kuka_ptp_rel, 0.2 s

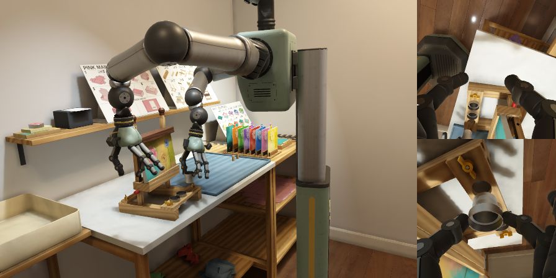R joints 82 12 -110 115 -57 -26 29, 370 71 136, 12 29 -95, -92 40 0, 36, tips 0 -29 145, 23 77 145, 0 25 146, -23 82 144. L joints 120 75 -128 116 -79 3 -51, 420 422 249, 0 -1 -100, 100 0 0, 44, tips 0 32 145, 23 -102 130, 0 -30 146, -23 -102 130. Torso joints 860. Base. Camera -173 1282 560, 34 -92 -21, -94 -34 -6

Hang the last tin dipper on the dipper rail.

R: PTP_REL {A1 -2.13, A2 -0.87, A3 -1.15, A4 -3.53, A5 2.30, A6 -0.71, A7 -3.50}
R: GRIP(21.4)
L: GRIP(43.7)
